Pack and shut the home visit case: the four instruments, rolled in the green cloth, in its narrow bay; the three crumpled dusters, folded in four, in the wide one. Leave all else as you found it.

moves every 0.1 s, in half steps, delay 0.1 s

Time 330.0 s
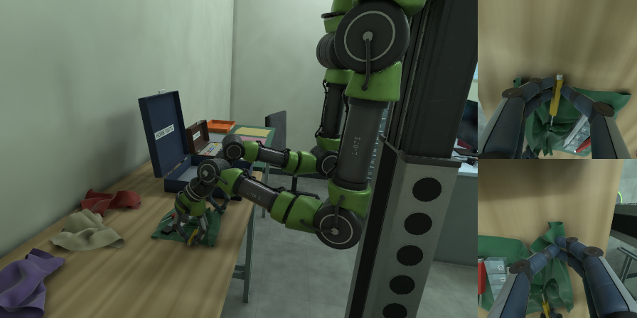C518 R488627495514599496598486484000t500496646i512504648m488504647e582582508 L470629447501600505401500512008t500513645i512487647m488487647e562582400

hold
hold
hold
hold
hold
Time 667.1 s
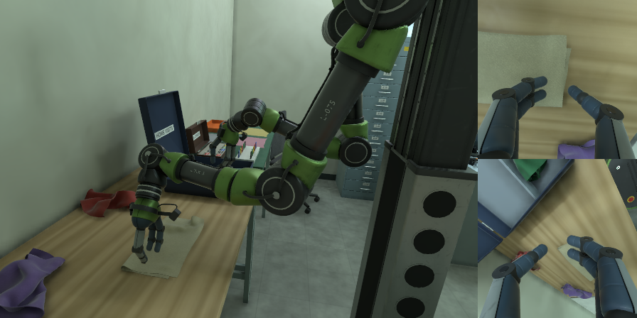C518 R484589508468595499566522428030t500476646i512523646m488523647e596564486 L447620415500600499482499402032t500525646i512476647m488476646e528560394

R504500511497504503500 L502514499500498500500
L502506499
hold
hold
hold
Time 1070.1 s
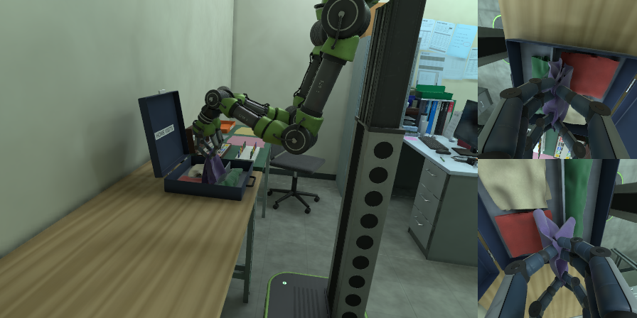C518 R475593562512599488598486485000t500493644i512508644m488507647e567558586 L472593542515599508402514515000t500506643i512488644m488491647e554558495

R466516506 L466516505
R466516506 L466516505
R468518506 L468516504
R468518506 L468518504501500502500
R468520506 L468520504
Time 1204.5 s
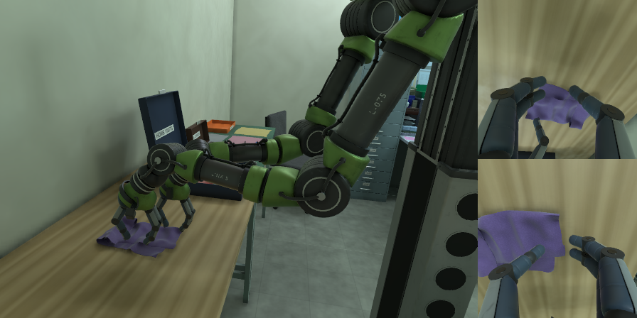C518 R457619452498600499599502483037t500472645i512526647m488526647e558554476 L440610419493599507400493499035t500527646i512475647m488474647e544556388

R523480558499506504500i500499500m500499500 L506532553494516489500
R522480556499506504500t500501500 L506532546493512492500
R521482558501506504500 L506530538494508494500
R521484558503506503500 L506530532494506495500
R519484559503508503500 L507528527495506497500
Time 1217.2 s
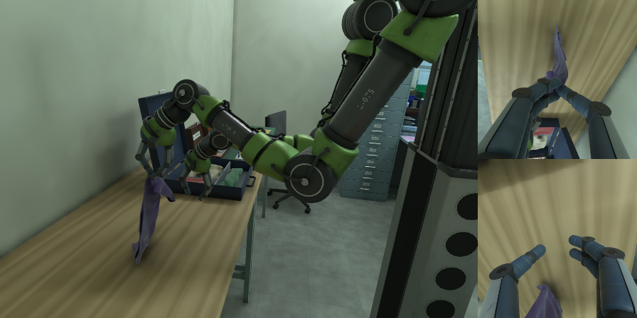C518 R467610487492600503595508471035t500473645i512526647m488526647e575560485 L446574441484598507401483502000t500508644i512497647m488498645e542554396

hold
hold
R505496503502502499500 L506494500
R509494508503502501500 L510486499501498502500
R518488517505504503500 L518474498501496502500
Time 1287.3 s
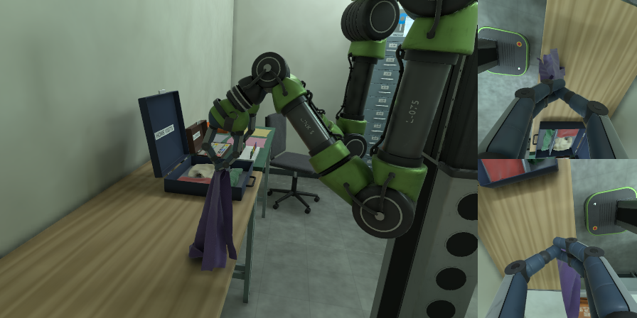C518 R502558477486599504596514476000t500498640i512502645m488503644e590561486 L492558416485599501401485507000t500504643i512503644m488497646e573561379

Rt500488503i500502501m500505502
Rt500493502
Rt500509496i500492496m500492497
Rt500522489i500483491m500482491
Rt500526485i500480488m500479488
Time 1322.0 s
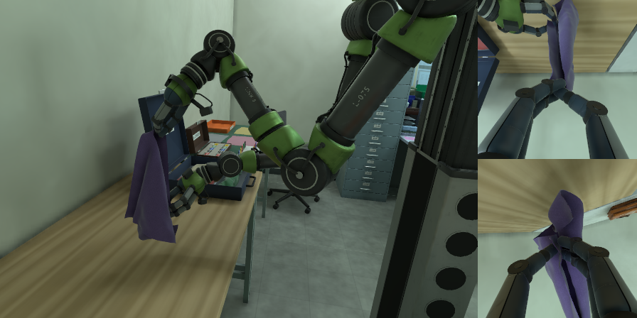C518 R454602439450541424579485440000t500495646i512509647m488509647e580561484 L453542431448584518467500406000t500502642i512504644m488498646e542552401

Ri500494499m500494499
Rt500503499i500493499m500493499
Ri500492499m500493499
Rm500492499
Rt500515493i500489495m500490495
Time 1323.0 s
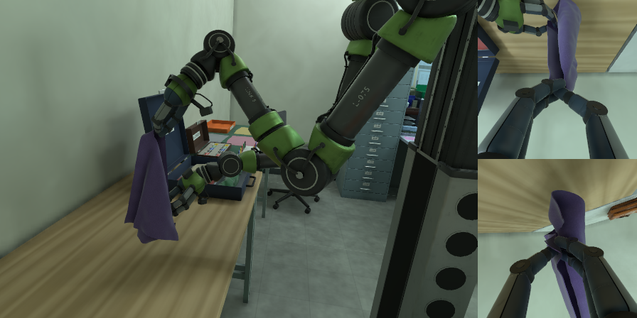C518 R454602439450541424579485440000t500496646i512504647m488505647e580561484 L453542431448584518467500406000t500502642i512504644m488498646e542552401

hold
hold
hold
hold
hold
hold
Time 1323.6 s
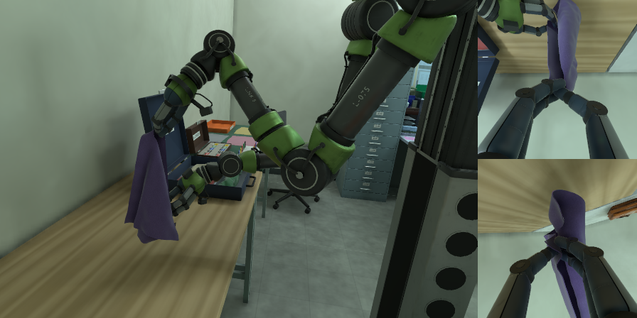C518 R454602439450541424579485440000t500496646i512504647m488505647e580561484 L453542431448584518467500406000t500502642i512504644m488498646e542552401

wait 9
R503496503502498499500 L504498499
R507494510504498499500 L505498496497504499500
R511490522509494495500 L507500496493510498500
R516486531515492493500 L511500494490514495500
R521482540518490492500 L513502494486520494500
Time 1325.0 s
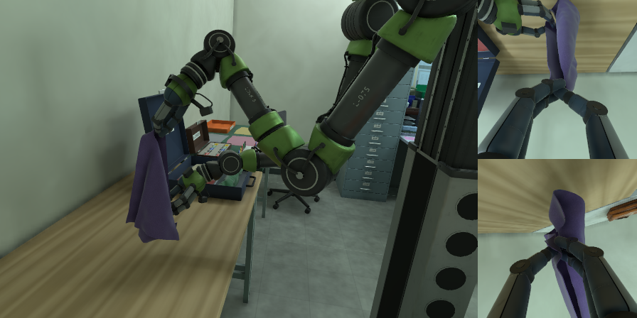C518 R455601440451543424579486441000t500496646i512504647m488505647e581561485 L454542431449584518465499406000t500502642i512504644m488498646e542552401

R525478547522488491500 L514502491484522495500
R526476550524488488500 L516502491482526495500
R527474552525488488500 L518502490482526495500
R526474550526488490500 L516504491482526495500
R526472550526488490500t500532478 L516506491483528493500
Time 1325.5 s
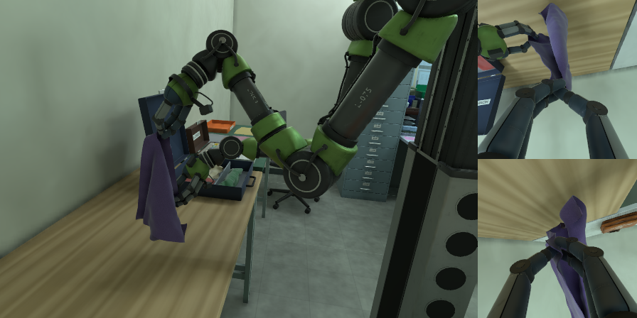C518 R459598450460557428583489445000t500496646i512504647m488505647e583561486 L456543429455588516451491413000t500502642i512504644m488498646e543553399

R525468547526488490500 L516506491483528493500
R525466547526488490500 L518506490483528493500
R525464545526488490500 L518506490483528493500
R524464543526488490500 L516506491483528493500
R523462541527488492500 L516508491485530492500
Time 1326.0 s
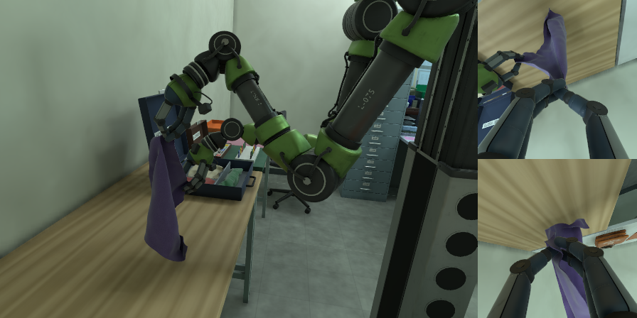C518 R464592460470572437586492450000t500496646i512503647m488505647e582561486 L459545428462592513435484426000t500502642i512504644m488497646e545554398

R523460539527488492500 L516508491485530492500
R522458535527488492500 L518510490487530492500
R523456533527488492500 L518510490487530492500
R522456531527488492500 L516510491487530493500
R524456530527488493500 L516510491487530493500
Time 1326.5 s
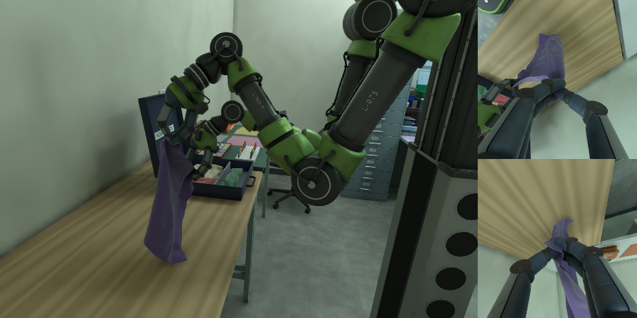C518 R469585468479584449590496456000t500496646i512503646m488505647e580561487 L462547426470595510420481443000t500502642i512504644m488497646e547555396

R521454527527490493500 L516510491487530492500m500523486
R522452522527490493500 L518510490489530491500
R521450519527490493500 L516510491489530491500
R522450516527490493500 L516512491489530491500
R521448514528490495500 L516512491489530491500
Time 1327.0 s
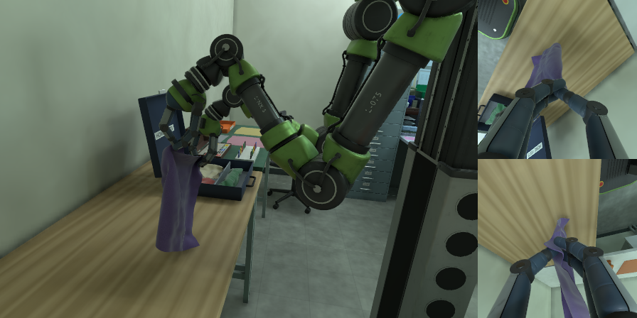C518 R473576474486593465593499462000t500496646i512503646m488505647e576560487 L465549424478597507409482463000t500502642i512504644m488497646e548556394

R521448512528490495500 L518512490491530490500
R519448509528490495500 L518512490491530490500
R518448505528490495500 L516512491493530490500
R518446503528492495500 L516512491493532490500
R519446500526492496500 L516512491493532490500
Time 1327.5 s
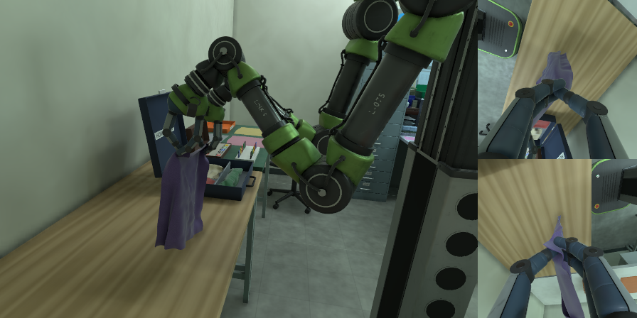C518 R477566477491598482595503469000t500496646i512503646m488505647e571559485 L469552422486599504402486484000t500502642i512504644m488497646e550557392

R516450499524492497500 L516512491493530492500
R516456497522494497500 L515512493493526492500
R512466498518494498500 L511508494494520494500
R510476499512496498500 L507506496
R506486500 L505502496497508499500
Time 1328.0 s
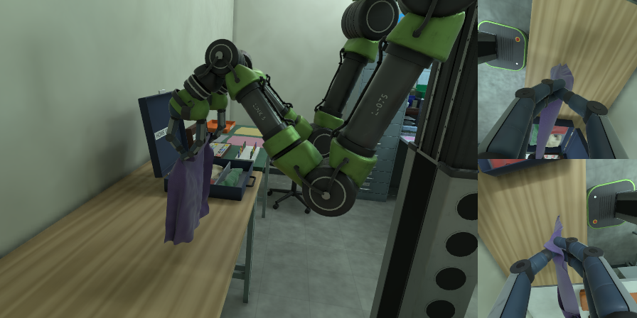C518 R480556477494600499597506474000t500496646i512503646m488505647e566557483 L471554421492600501400492504000t500502642i512504644m488497646e551557390

R504492501504500499500
L504500499500502500500
hold
hold
hold
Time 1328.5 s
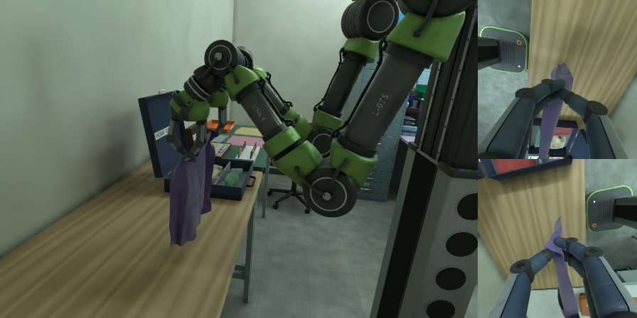C518 R481555477495600502597506475000t500497646i512503646m488505647e565557482 L472555421493600501401493507000t500502642i512504644m488497646e551557390

hold
hold
hold
L502498499
hold
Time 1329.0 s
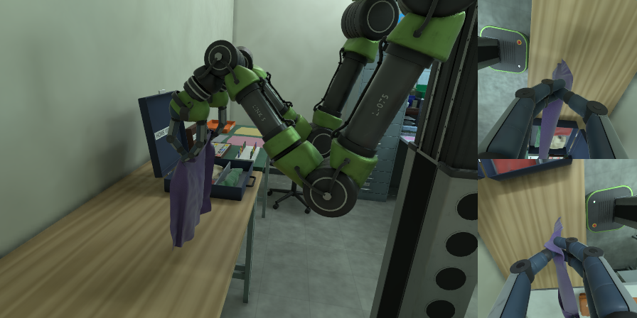C518 R481555477495600502597506475000t500497646i512503646m488505647e565557482 L472555421493600501400493507000t500502642i512504644m488497646e551557390

hold
hold
hold
hold
hold
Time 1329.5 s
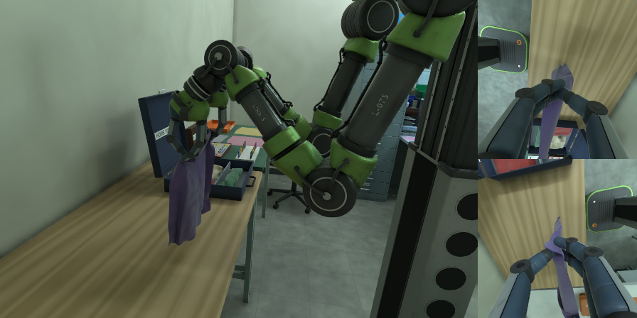C518 R481555477495600502597506475000t500497646i512503646m488505647e565557482 L472555421493600501400493507000t500502642i512504644m488497646e551557390

hold
hold
hold
hold
hold
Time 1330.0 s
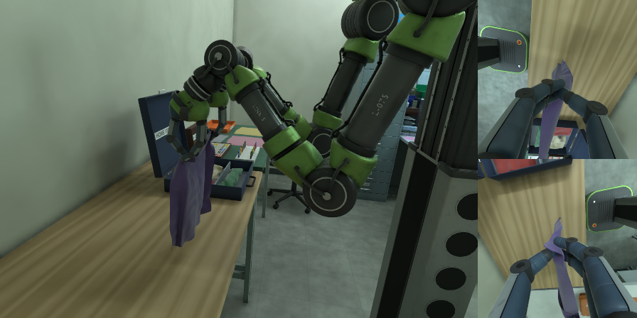C518 R481555477495600502597506475000t500497646i512503646m488505647e565557482 L472555421493600501400493507000t500502642i512504644m488497646e551557390

hold
hold
hold
hold
hold
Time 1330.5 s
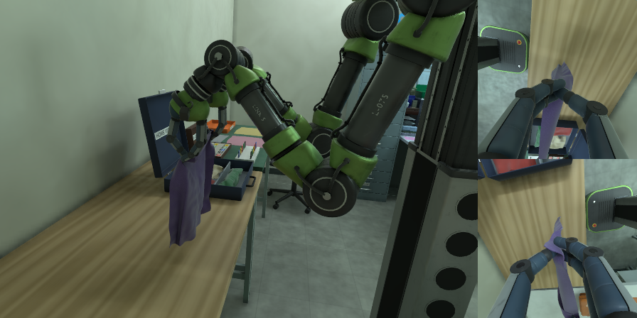C518 R481555477495600502597506475000t500497646i512503646m488505647e565557482 L472555421493600501400493507000t500502642i512504644m488497646e551557390

hold
hold
hold
hold
hold
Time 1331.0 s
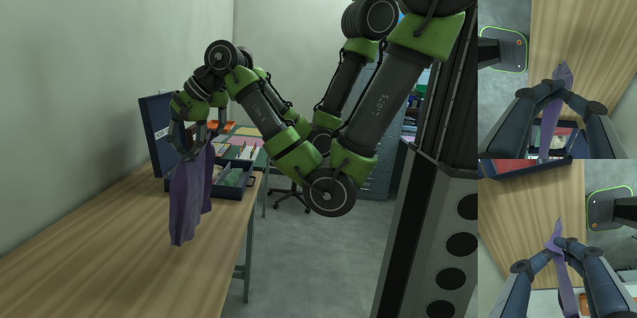C518 R481555477495600502597506475000t500497646i512503646m488505647e565557482 L472555421493600501400493507000t500502642i512504644m488497646e551557390

hold
hold
hold
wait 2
R508500499 L510500497
R516502497501500502500 L517502495
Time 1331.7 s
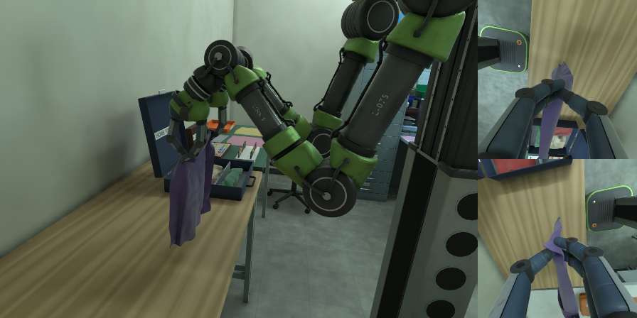C518 R481555477495600502597506475000t500497646i512503646m488505647e565557482 L472555421493600501400493507000t500502642i512504644m488497646e551557390

R531506492 L533504492499500503500
R546508485501500504500 L546508487
R562510483501500504500 L560510483499500504500
R571512480501500504500 L569514480499500504500
R577514478501500504500 L575514478499500504500
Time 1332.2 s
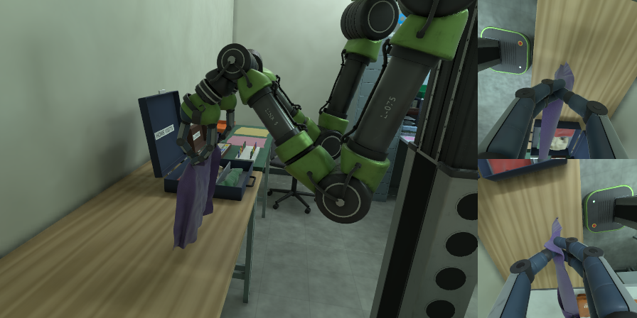C518 R488556475492600502597508475000t500497646i512503646m488505647e571559482 L479556418492600500401492507000t500502642i512504644m488497646e557559387

R577516478501500504500 L577516480499500504500
R575516478 L576516480
R572518481 L574520481
R568522483 L570522484499500498500
R567526485499500496500 L567526485499500496500
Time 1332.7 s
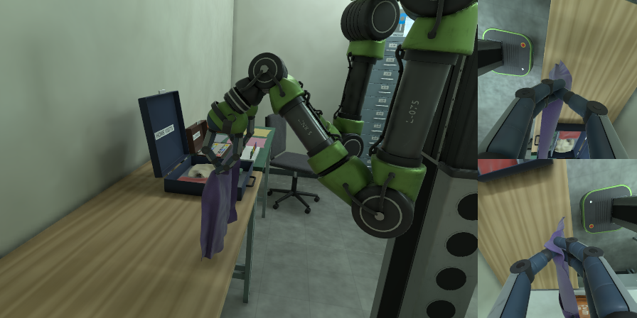C518 R504560470490599503596510475000t500497646i512503646m488505647e589561485 L495560414489599500401489507000t500502642i512504644m488497646e575561377

R563528488498500494500 L563528488500500494500
R560530491498500492500 L560530489499500492500
R557532494498500492500 L556532493499500492500
R553534496498500492500 L553534494
R546534498 L546536498500500494500
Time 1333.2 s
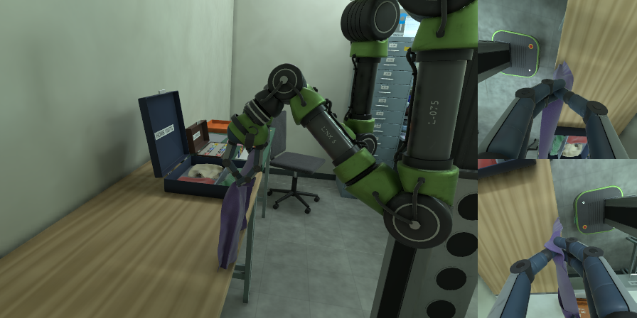C518 R515566468494600502597506475000t500497646i512503646m488505647e599561489 L506566412493600500400493507000t500502642i512504644m488497646e584561371

R540536502499498496500 L539538502
R533538506499498496500 L533540504
R530540507 L529540505499500498500
R524542509 L525542507
R522544510 L519542509
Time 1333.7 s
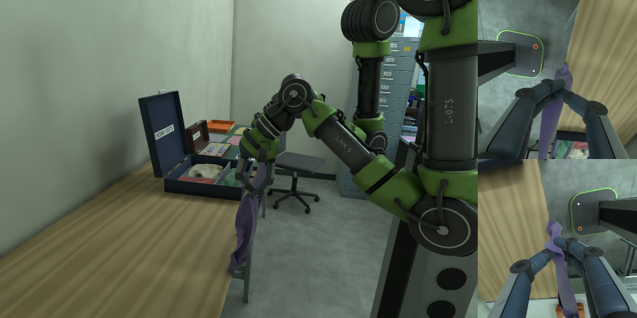C518 R522574469497600501597503476000t500497646i512503646m488505647e609560494 L513574413496600500400496507000t500502642i512504644m488497646e592559364

R518544511 L518544509500502500500
R514546510501500502500 L512544511501502502500
R509546510501500504500 L509548510499502504500
R507546510502500506500 L507548510500500506500
R506546511502500506500 L506548511
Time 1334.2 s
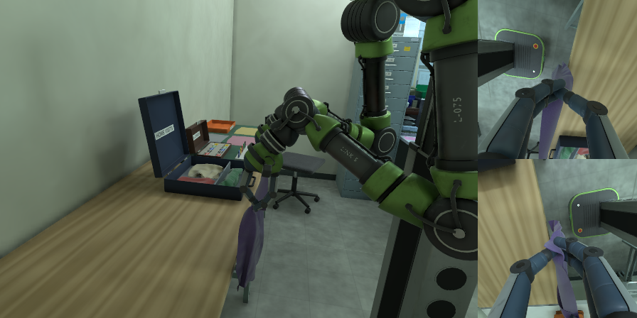C518 R525583471496600501597504476000t500497646i512503646m488505647e618557497 L516583415495600500400495507000t500502642i512504644m488497646e595557359

R504546511502500506500 L503546510502500506500
R499544511502500506500 L499544511502500506500
R495542512502500506500 L495542510500500506500
R491540511502500506500 L493540511500500506500
R489540512502500506500 L490540509500500506500
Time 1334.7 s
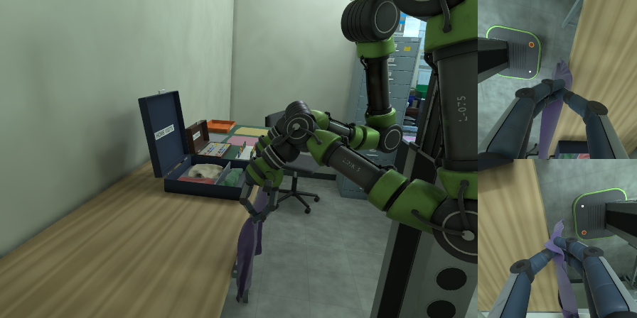C518 R525592473492600503597508476000t500497646i512503646m488505647e624555499 L516592417491600500401491507000t500502642i512504644m488497646e596556355

R489540512502500506500 L488538510502500506500
R487538512500500506500 L487536511502500506500
R485534511 L482534510
R481530512 L480530510
R476524512501500502500 L476526510
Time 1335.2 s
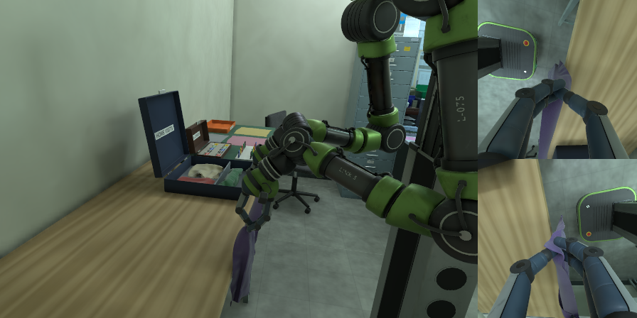C518 R521600476489599503596512476000t500497646i512503646m488505647e626555498 L512600420487599501401487507000t500502642i512504644m488497646e595557356

R474522510 L474522510
R472518511 L471520509
R470518512499500498500 L469518510
R468516512 L469516510499500498500
R468516510 L468516510
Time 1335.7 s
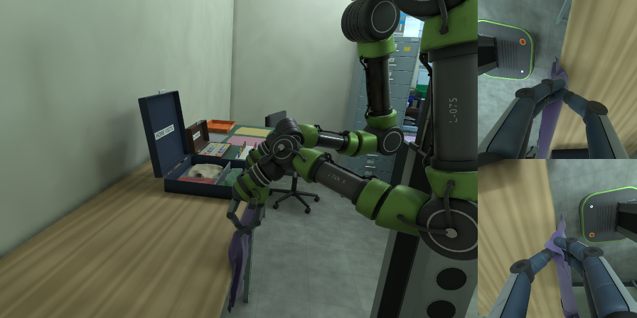C518 R516604478489599503596512476000t500497646i512503646m488505647e623556495 L507604422488599501401487507000t500502642i512504644m488497646e593558359

R465514509499500498500 L465514509499500496500
R467514508 L465512509
R475508506499500498500 L475508506
R487504504 L486504502
hold
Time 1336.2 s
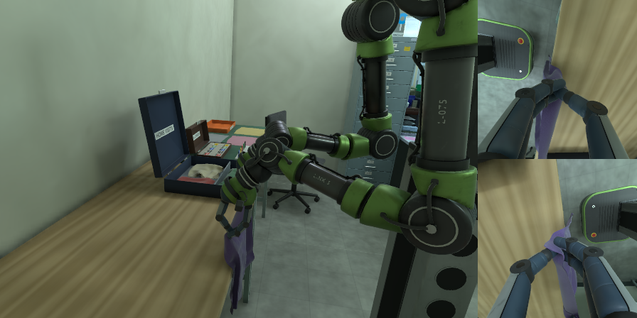C518 R509607479490600502597510476000t500497646i512503646m488505647e617558492 L500607423490599500401490507000t500502642i512504644m488497646e589560365

hold
hold
hold
R489504504499500498500 L488504502499500498500
R475508506 L475508506
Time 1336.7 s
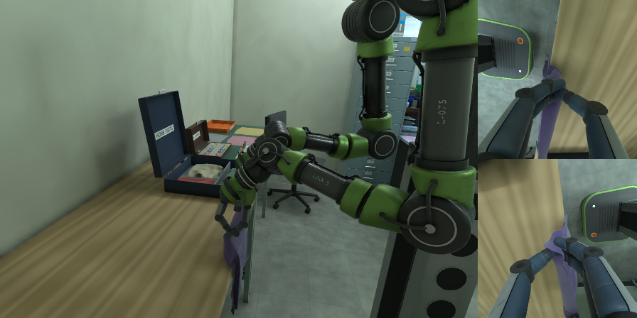C518 R509607479490600502597510476000t500497646i512503646m488505647e616558491 L500607423489599500401489507000t500502642i512504644m488497646e588560366

R463510510501500496500 L463512508501500496500
R457512509 L456512508
R452510509499500496500 L450510508499500496500
R448510508499500496500 L447510506499500496500
R444508509 L446508507
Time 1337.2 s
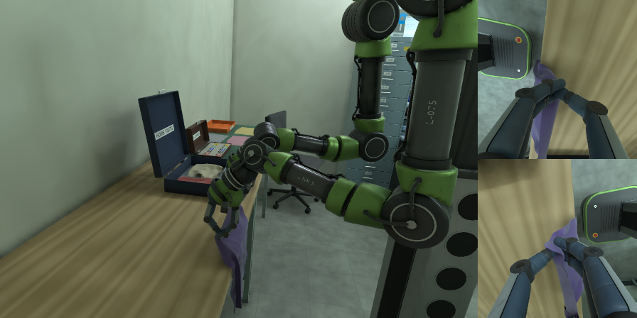C518 R500610481493600502597507476000t500497646i512503646m488505647e606560489 L491610425493600500401493507000t500502642i512504644m488497646e582561373

R442508508499500496500 L443508506499500498500
R442508508 L441508506501500497500
R442508508499500498500 L441508506499500496500
R441508506499500498500 L441508506
R440508509499500498500 L441508506499502496500
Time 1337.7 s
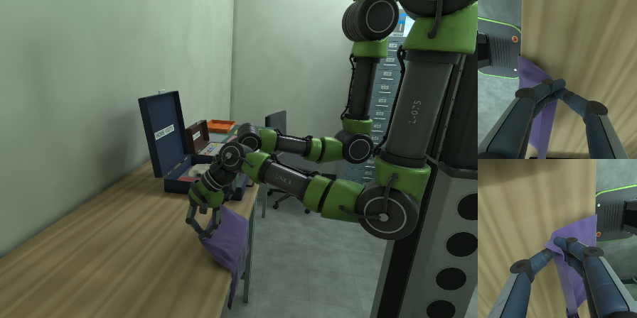C518 R488612483496600501597504476000t500497646i512503646m488505647e593561487 L479612427495600500400495507000t500502642i512504644m488497646e572561379

R440506509499500496500 L441506506
R442506508 L442506508501500497500
R441504506 L441504506
R442502508499500498500 L441502506499500498500
R442500508 L441500506
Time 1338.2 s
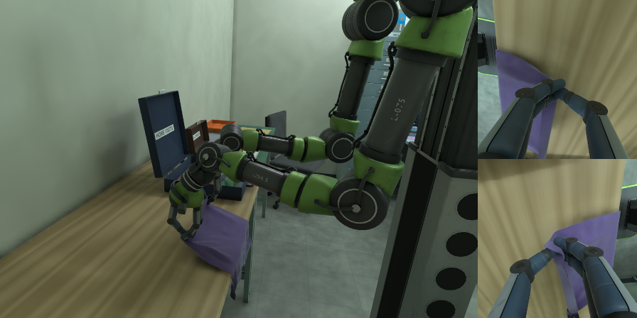C518 R477613484498600501597502476000t500497646i512503646m488505647e583561486 L468613428497600500400497507000t500502642i512504644m488497646e563561384

R442500508499500498500 L439500507499500498500
R440500509 L441500506
R440500509501500497500 L441500506499500498500
R439500507 L441500506
R441500506499500498500 L441500506
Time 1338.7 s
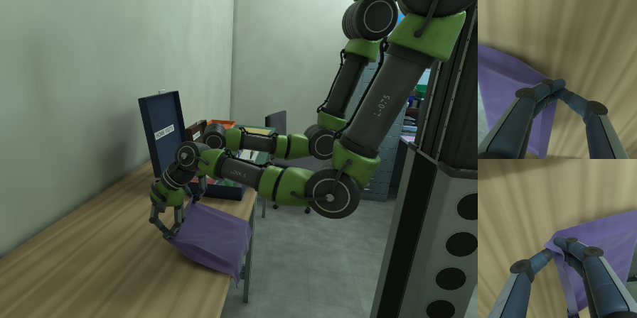C518 R465614486500600500597500476000t500497646i512503646m488505647e570559485 L456614430499600499400499507000t500502642i512504644m488497646e552558389

R442498508 L441500506499500498500
R444498507 L443498506
R446496509 L445496505
R449494506500500500500 L449494506
R454492506 L454490506
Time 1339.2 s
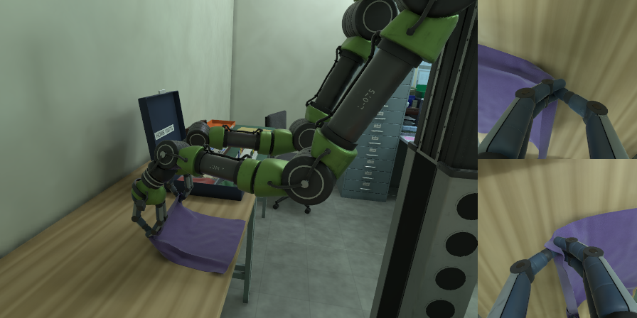C518 R451614488501600500597499476000t500497646i512503646m488505647e555554485 L442614431500600499400501507000t500502642i512504644m488497646e539553394

R458490505 L456488506
R459488504 L459488504
R459488504 L459488504
R459486504500500500500 L461488504
R462486506 L461486504
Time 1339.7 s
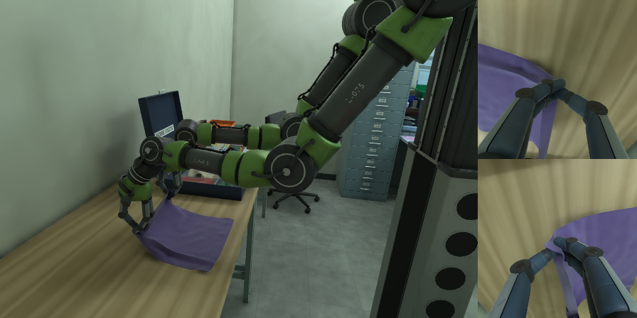C518 R443612488501600500597499476000t500497646i512503646m488505647e548550486 L434612432500600499400500507000t500502642i512504644m488497646e532549397

R464486505 L463484503
R466484506 L465484503
R470482505 L470482503
R474480504501500502500 L473480502501500502500
R476478503 L478478503
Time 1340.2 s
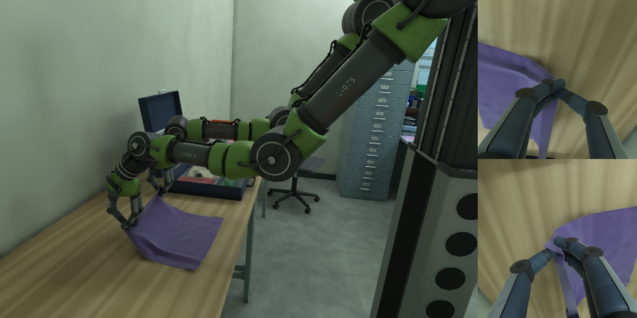C518 R436610489501600500597499476000t500497646i512503646m488505647e540545486 L427610433500600499400500507000t500502642i512504644m488497646e524544399

R480478504 L480478502
R482476504501500502500 L482478502501500502500
R484480503501500502500 L484480501
R488484502 L488484502
R492488502 L494490500
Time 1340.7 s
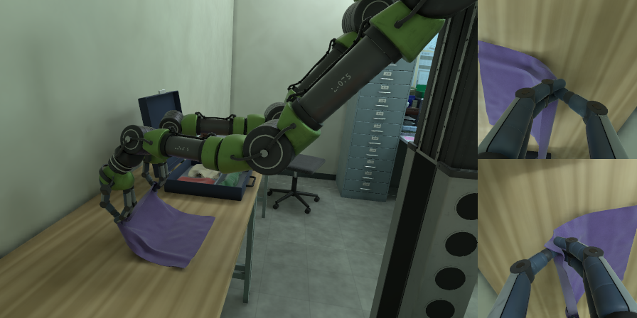C518 R432606490500600500597500476000t500497646i512503646m488505647e536542486 L422606434499600500400499507000t500502642i512504644m488497646e521541400

hold
L500496500
hold
R502498499
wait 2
R506498498 L506498498
R510498499 L510498497
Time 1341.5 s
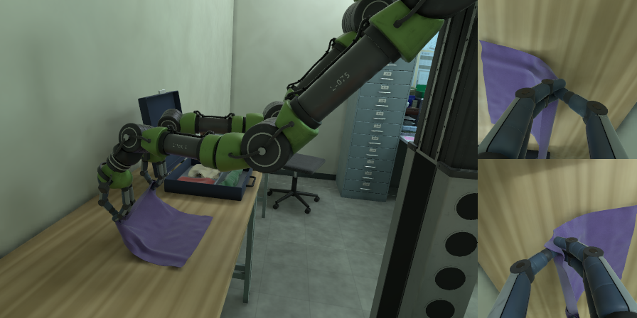C518 R431605490499600500597501476000t500497646i512503646m488505647e535542486 L421605434499600500400499507000t500502642i512504644m488497646e520540400

R520498496 L515500495
R528500495 L523500495
R536500493499500498500 L529500493
R540502494 L536502493499500498500
R542502493 L536502493
